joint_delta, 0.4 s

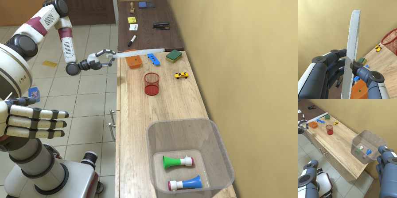R joints 170 57 50 129 -47 -41 84, 398 -110 516, 47 64 -61, 87 -47 17, 126, tips 0 -75 145, 23 74 147, 0 74 147, -23 74 147. L joints 35 99 74 134 -64 100 -8, 323 541 207, 86 49 17, 39 -39 -83, 0, tips 0 9 145, 23 -8 146, 0 -8 146, -23 -7 147. Torso joints 337. Camera 711 -366 903, -14 66 -74, 98 20 -1

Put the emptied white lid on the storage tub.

L519456505526488520408501t500477489i500522487m500519490r500520489
